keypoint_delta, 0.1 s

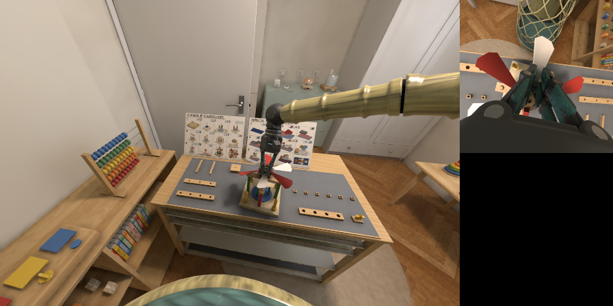R 152 456 470, -13 91 -40, -95 1 32, 11. Base. Camera 701, 0 61 79, 100 0 0

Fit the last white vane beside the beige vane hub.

R500506500496501502505501499 B500500500
